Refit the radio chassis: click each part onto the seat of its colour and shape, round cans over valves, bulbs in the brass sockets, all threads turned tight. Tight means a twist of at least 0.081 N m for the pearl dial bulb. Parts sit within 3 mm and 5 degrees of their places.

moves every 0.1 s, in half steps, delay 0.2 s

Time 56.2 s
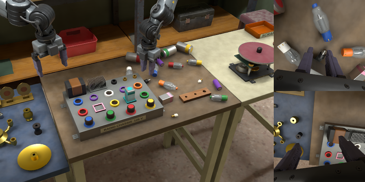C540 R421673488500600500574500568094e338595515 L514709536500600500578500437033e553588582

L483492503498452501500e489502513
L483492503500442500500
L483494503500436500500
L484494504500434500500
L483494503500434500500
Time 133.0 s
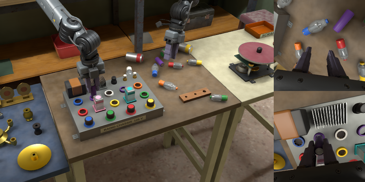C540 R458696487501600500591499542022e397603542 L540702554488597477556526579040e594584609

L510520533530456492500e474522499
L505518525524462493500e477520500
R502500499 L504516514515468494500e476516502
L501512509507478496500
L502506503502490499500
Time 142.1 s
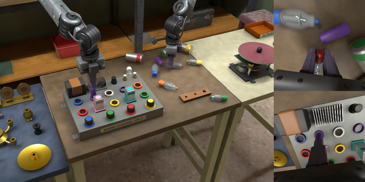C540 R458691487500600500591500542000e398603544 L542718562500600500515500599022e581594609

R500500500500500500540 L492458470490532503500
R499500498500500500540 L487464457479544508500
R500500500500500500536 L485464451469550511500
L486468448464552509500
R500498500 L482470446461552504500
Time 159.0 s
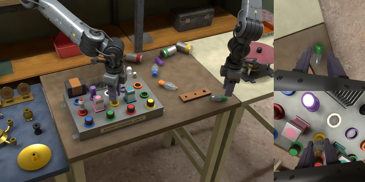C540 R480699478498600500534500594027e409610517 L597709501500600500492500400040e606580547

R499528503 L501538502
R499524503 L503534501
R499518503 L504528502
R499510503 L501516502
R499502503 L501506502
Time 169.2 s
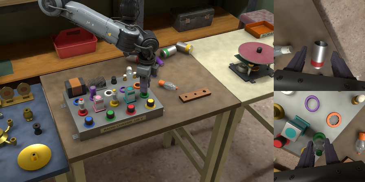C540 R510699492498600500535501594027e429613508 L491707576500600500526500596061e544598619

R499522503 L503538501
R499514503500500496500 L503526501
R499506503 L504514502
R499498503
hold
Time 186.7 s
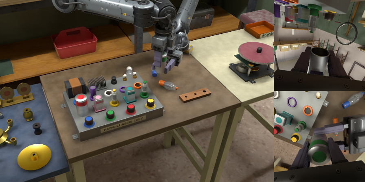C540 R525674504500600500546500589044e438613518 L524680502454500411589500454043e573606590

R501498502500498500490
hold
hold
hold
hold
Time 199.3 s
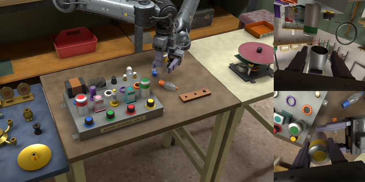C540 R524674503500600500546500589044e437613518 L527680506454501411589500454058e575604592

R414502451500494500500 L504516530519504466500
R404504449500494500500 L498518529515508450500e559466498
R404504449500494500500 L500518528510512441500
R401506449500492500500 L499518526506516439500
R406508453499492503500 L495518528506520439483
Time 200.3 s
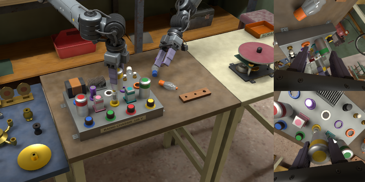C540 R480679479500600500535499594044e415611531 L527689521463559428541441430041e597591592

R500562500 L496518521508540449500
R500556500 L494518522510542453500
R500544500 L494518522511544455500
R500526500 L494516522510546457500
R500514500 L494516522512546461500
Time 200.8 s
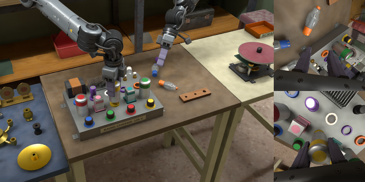C540 R480693479500600500534500594044e407610517 L525694528473580447482442421041e599590587

R500512500 L494516522515548461500e501506462
R500514500 L494516522514552464500e500508456
R500518500 L495516519516552468500
R500518500 L494516522517552469500
L495516519516554472500
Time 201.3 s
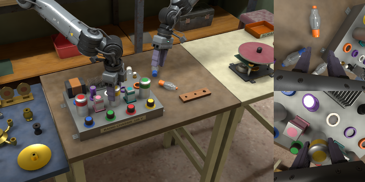C540 R480698479500600500535500594044e407610514 L524699534484594469430467437041e599592577

R501510502 L498516520518556476500
L499516519522556478500
L498516517521554481500
L496514514520550486500
L499514510516544491500
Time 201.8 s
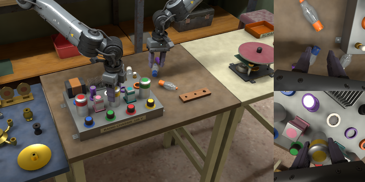C540 R480698479500600500535500594044e407610514 L523704539496600492402495481041e594596566

L500512507509536495500
L500508504503522498500
L501504502502508499500
hold
L501498502500500500500
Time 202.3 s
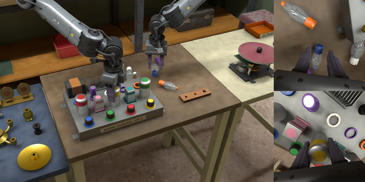C540 R480698479500600500535500594044e407610514 L522706541500600500400500508041e591598560

hold
hold
L500500500
L500502500
R501516502 L501516502
R501522502 L502530503500498500500
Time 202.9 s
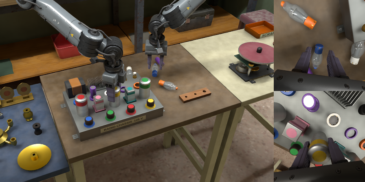C540 R480698479500600500535500594044e407610514 L522707541500600500400500508041e591598560

R501526502 L503540501
L503542501
R501520502 L503534501
R501514502 L504524500
R501504502
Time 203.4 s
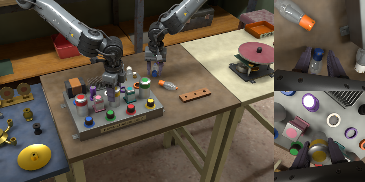C540 R480698479500600500535500594044e407610514 L522717541500600500400500507041e586601559

R501498502 L503502501
R500496500
L500500500
hold
L500500500500500500460
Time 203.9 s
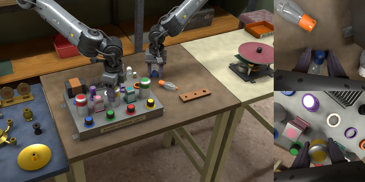C540 R480698479500600500535500594044e407610514 L522718541500600500400500508041e585602558

L500500500
hold
hold
hold
hold
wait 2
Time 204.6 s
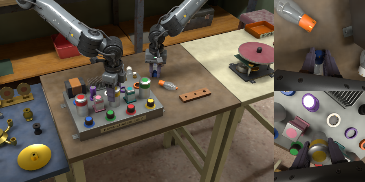C540 R480698479500600500535500594044e407610514 L523718541500600500400500508022e585601558

R501496502500500500513 L501472497
L500446493500496500500
L503450489498482501500
L501466490496468505500
L503470485489454509500
L502472476482446513500
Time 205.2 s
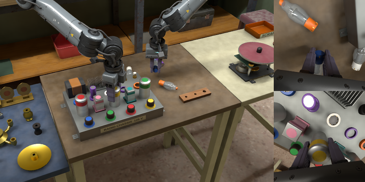C540 R480697479500600500534500594049e407610514 L523709539499600499400499498022e591598562

L499474475480442518500
L499476475480442521500
L501478474479444524500
R499498498 L501480474481444527500
R500488500 L501480474483446531500
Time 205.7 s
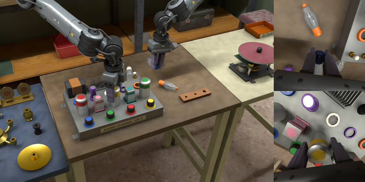C540 R480697479500600500535500594057e407610515 L523701533489597480416480449022e597594573

R500476500 L503482473484446532500
R501466502 L501482474485448534500
R500458500 L501482474484450537500
R504452502 L501482474486452540500
R506448503500500500497 L502484476488454544500
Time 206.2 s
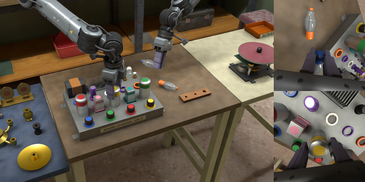C540 R480691479500600500535500594057e408610520 L523696525477587456462451422022e598592584

R514448513500502500500 L503484473489456545500
R525454523500504500500 L501484474490458547500
R534464531500504500500 L499484475491460552500
R542472536500504500500 L501482474492464553500
R544480537500504500500 L501482474492466553500e486510508
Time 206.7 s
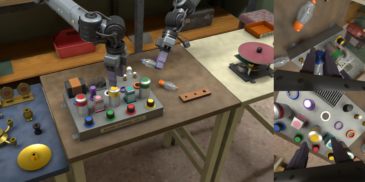C540 R484677483500600500536500593054e415611532 L524691518466569435523439424022e596592590

R546484536500504500500 L501484474493468555500e481514507
R545488538500506500500 L499484475494472557500
R546492540 L501484474493476560500
R547494537500504500500 L501484474491480561500
R549496536500504500500 L499484475491484561500
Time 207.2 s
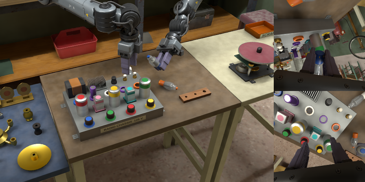C540 R496672493500600500540500591054e419612530 L524686511458542420572461442022e589596593

R549498536500504500500 L499484475491488556500
R549500536502504499500 L498486476487492549500
R549502532502504499500 L496488477482496533500
R547502529500504500500 L494490482480498518500
R546502520 L498494489486500508500
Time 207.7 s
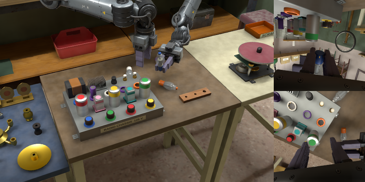C540 R510672503500600500544500590054e427613524 L524682504454510412589499454022e576604592

R543504510500502500500
R538504499
R529504490
R521504488 L497500499
R517504490500500500460
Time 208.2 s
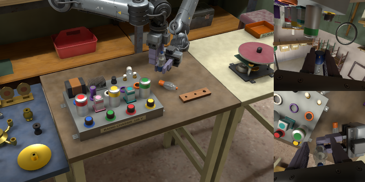C540 R522673506500600500546500589054e436614520 L524681502454500411589500454022e572606590

R510502494500500500460
R503500498502500499460
R500500500502500499460
R502498503499500498465
hold
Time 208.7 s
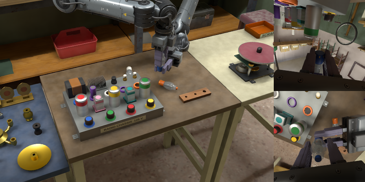C540 R525674504500600501546500589034e438613519 L524681502454500411589500454022e572606591

hold
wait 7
L499500498501500502519
hold
hold
R501500502
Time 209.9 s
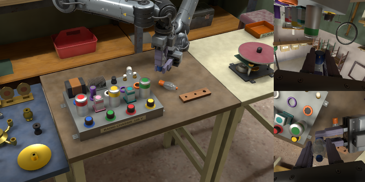C540 R525673504500600500546500589033e438613519 L524681502454500411589500454022e572606590

hold
hold
R492500493500502500500 L506500510502500499500
R476498479500508500500 L514502529505500497500
R452498472500514500500 L512506541515500494500
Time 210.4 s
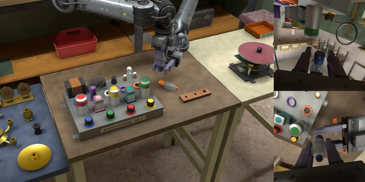C540 R525673504501600500546500589033e437613519 L524681502454500411589500454041e573606591

R423498471500520500500 L499514542528500488500
R401498469501522502500 L482520545543498487500
R393498467501522502500 L467526551553496488500e547464526
R391500471500524500500 L460530558560494488500e531472521
R388502470498522501500 L453532559562492487500e512482521
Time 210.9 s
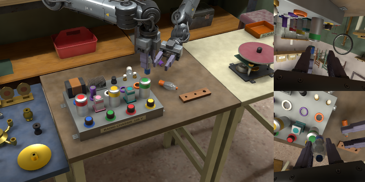C540 R505673496500600501560499580033e421613528 L523685514456528415589505455041e584597599

R388504470498522501500 L449532560560490488500e494496517
R390508469500522500500 L451532559559486487500e479508512
R391512471500522500500 L451532559558484485500
R392516472498522501500 L448532558558484485500
R393524471499522503500e483480535 L450532557557482483500
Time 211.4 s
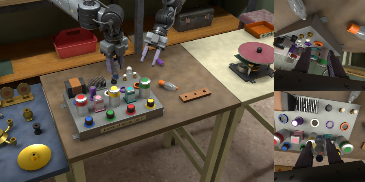C540 R474674488501600501576499565033e405606544 L510693530470575441595516471041e581597603

R396532472501522502500e492486526 L451532556555480480500
R411542478500522500500e484488512 L456532551551480480500
R433554483500520500500e468492493 L462528543546480480500
R458556487498514501500e465496479 L473526534537482483500
R482550492498508501500e471498473 L482524522526484489500
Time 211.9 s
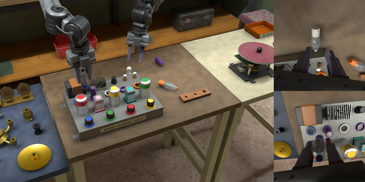C540 R447683481501600501588499547033e400602549 L496702545491598483600508496041e560606601

R497538499500504500500e482500476 L492518514517490493500
R501524502 L497506506
R500516500
R501512502
R502514499
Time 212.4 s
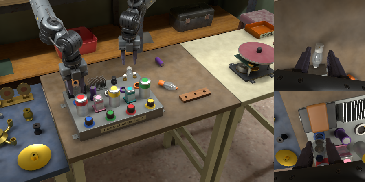C540 R443694480500600500591500542033e396602544 L492706550500600500600500506041e552608599

R500522500
R501518502
R501512502
hold
hold
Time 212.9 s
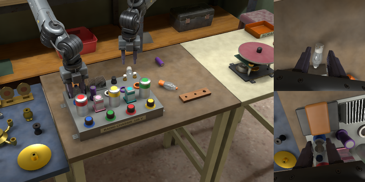C540 R443697480500600500591500542034e394602542 L492706550500600500600500506041e552608599

hold
hold
L503500501
hold
hold
hold
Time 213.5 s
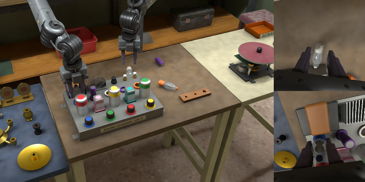C540 R443697480500600500591500542033e394602542 L492706550500600500600500506041e552608599

R501518502 L501514502
R501524502 L501532502
R501526502 L501540502
L503540501500498500500
R501520502 L503534501
R501514502 L503524501
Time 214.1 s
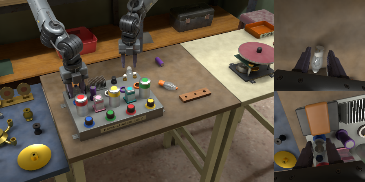C540 R443697480500600499591500542033e395602542 L492713550500600500600500507041e548609598

R500506500 L503512501
R500498500
R500496500
hold
hold
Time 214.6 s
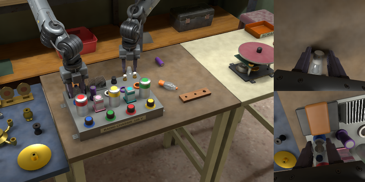C540 R443697480500600500591500542033e394602542 L492718550500600500600500507041e547609597

L500500500500500500460
hold
hold
hold
hold
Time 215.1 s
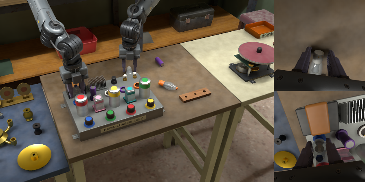C540 R443697480500600500591500542033e394602542 L493718550500600500600500507041e547609597

hold
hold
hold
hold
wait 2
R500496500502500499520 L499472498
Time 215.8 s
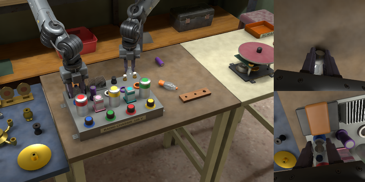C540 R443697480500600500591500542033e394602542 L493718550500600500600500507022e547609597

L499438498
L500412500
L502400496e558494496
L515402487496504500500e565494485
L526416473490510503500e565492485
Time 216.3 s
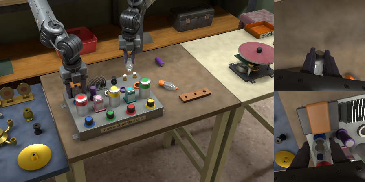C540 R443697480500600500591500542053e395602543 L492700550499600500600501507022e556607599

L533438460480514509500e568482502
R500496500 L538460450467518515500
R503472501 L543474443454520517500
R504442502 L544482440448520518500
R504414502 L543486438445520520500
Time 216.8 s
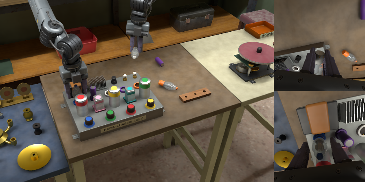C540 R443694480500600500591499542053e396602545 L502684538488596476599510492022e575601601

R508402502500498500500 L543490438444520519500
R534414515500488500500 L544496440445518516500
R564436527501478502500 L543498438442516515500
R587458535501474502500 L539500440441514513500
R601476539500472500500 L539500443440512512500
